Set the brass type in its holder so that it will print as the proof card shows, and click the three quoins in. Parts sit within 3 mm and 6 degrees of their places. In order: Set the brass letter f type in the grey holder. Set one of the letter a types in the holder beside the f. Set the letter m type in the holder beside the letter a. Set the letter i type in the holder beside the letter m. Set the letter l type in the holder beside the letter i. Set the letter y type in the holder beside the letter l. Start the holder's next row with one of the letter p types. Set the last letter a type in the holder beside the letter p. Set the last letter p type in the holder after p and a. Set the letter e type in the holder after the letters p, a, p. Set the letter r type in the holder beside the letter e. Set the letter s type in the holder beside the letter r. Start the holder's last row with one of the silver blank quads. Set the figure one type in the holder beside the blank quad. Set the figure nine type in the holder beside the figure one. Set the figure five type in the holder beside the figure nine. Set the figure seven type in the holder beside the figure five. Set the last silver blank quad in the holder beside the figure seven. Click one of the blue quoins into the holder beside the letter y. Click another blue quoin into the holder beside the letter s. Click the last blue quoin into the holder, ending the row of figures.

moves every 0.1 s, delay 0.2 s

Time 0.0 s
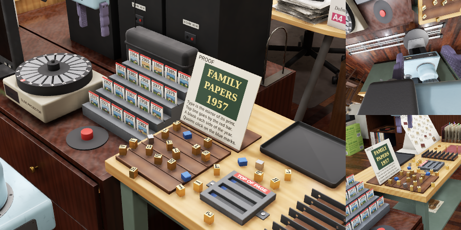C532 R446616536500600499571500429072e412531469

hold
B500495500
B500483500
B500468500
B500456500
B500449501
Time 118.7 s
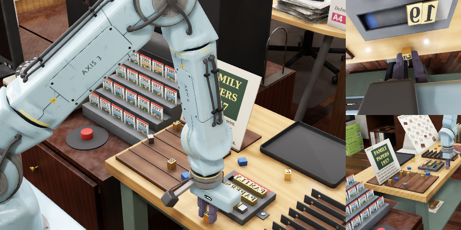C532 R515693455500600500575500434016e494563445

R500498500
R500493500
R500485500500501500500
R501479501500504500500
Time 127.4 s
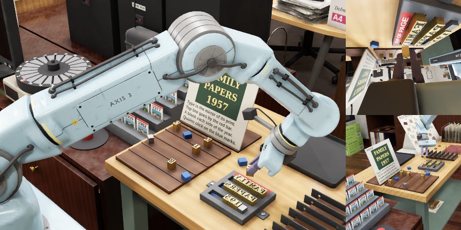C532 R539680480442581509486500401013e510588449

R468504487499453500500
R471506488499456500500
R477505490499465500500
R484504494499475500500
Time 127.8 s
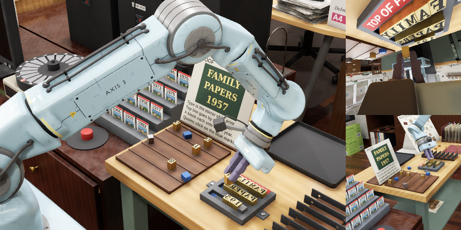C532 R526682474450581470552500414013e503582457

R491503497500486500500
R496502499
hold
hold
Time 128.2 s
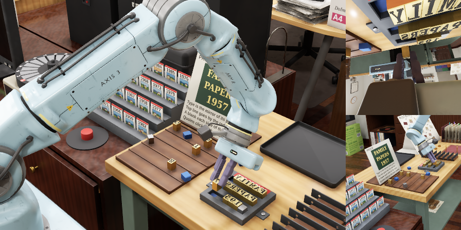C532 R522684472459581459571500429013e500580460

hold
R500501500
R501502500
R501505500
R500508499
R500510499
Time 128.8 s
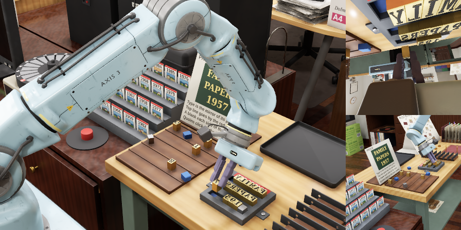C532 R522684472459581459570500429013e501581460

R500510500
R500509500
R500508500
R500506500
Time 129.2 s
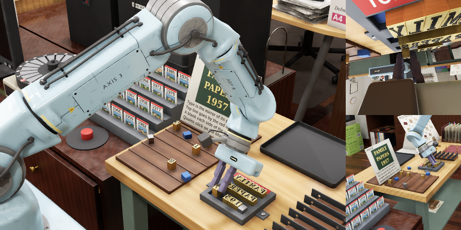C532 R522688472458581459570500429013e502583461

hold
R500502501
hold
hold
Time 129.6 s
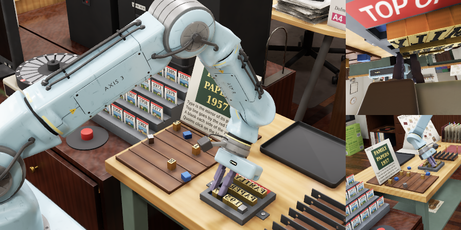C532 R522690472458581458570500429013e503584461

R500502500500500500510
R500502500501500500506
hold
R500499500500500500500
R500498501
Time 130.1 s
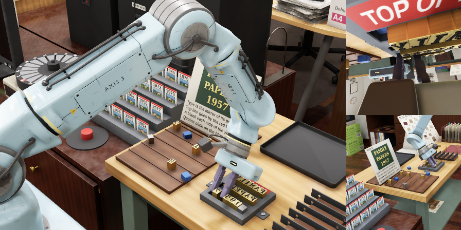C532 R522691472458581459570500429019e503585461

R500496501
R499492501e499494495
R499487501501502499500
R501485500503509497500
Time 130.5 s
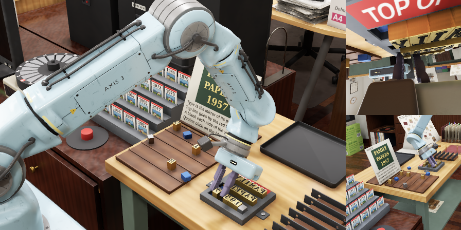C532 R522689472458581458570500429019e502584461

R501487501505520494500
R501492501506532489503
R502496502507543484500
R503499503505549481500
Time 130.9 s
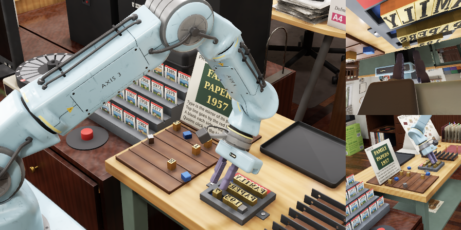C532 R522684473457586472554500416019e501576454

R504500502502552479500
R504501501498552479500
R504502500495550481500
R503503500493542485500
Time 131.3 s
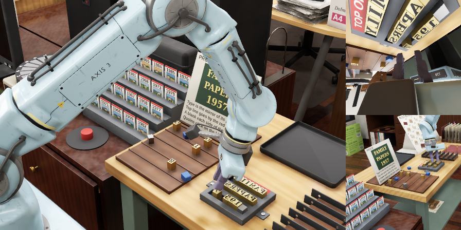C532 R523684474476597503483499402022e494565450

R502503500493532489500
R501502500495520493500
R501501500498509497500
R500501500
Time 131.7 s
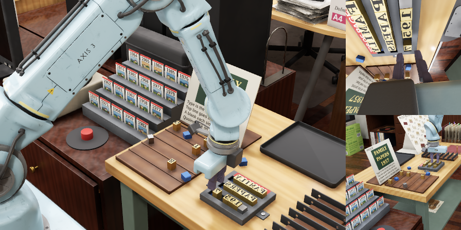C532 R524685474498600501432500427022e486562461

R500501500500500500500
hold
hold
hold
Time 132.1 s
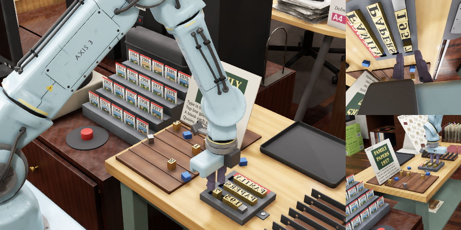C532 R524685474500600500429500430022e485562462

R500502500
R500505499
R500510499
R500514499
R500512500
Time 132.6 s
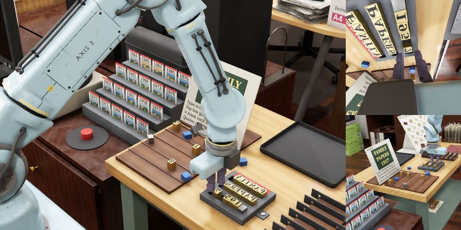C532 R524688473500600500429500430022e487564462

R499507499
hold
hold
R500500500
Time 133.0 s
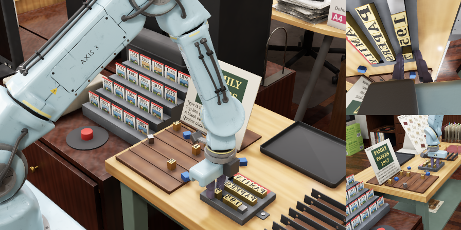C532 R524691473500600500429500430022e489566462

R500500500500500500490
hold
hold
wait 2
R500500500500500500494
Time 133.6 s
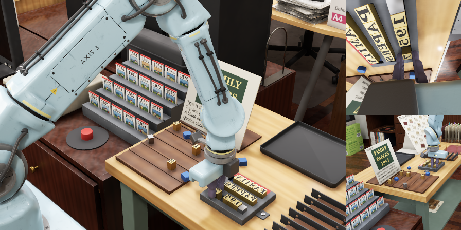C532 R524691473500600500429500430017e489566462

R501500500
hold
R503500498
R505500496
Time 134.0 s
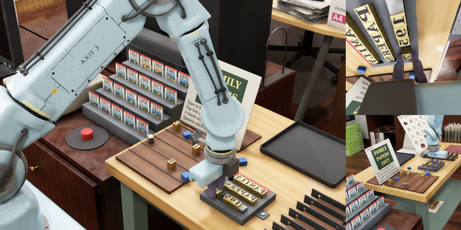C532 R524691473500600500429500430016e489566462

R506500494
R506500494
R505500495
R503500497
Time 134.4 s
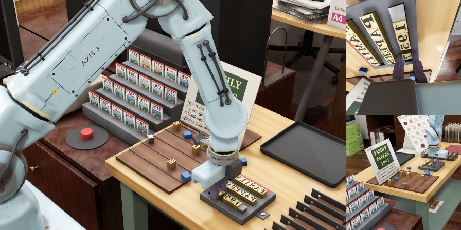C532 R526691471500600500429500429016e490566461

hold
R501500500
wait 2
R501500500500500500510
R501500500500500500506
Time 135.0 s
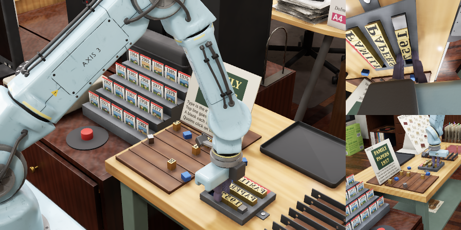C532 R527691470500600500429500430016e491567460

hold
hold
R500499500
R500496501
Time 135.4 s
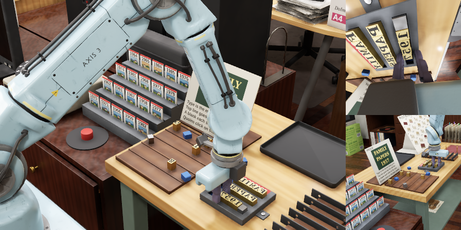C532 R527691470500600500429500430022e491567460

R500491501500499500500
R499486502
R494485508500496500500
R486487519500491500500
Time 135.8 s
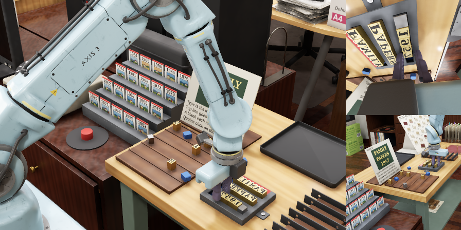C532 R527688470500600500429500429022e489564460

R478491530500485500500
R472497539500480500500
R468500544500478500500
R466500546500477500500
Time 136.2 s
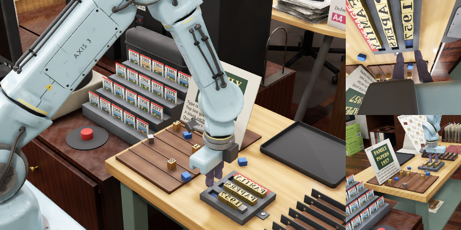C532 R520683480500600500442500418022e481561465

R466500546500477500500
R467500545500477500500
R466501546500477500500
R466501545500477500500
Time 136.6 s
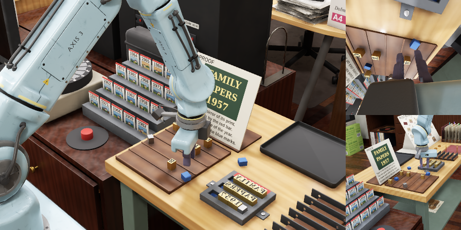C532 R505684499500600500474500403022e472561476

R466502544500477500500
R467503544500478499500
R472505537500481500500
R480504527500486500500
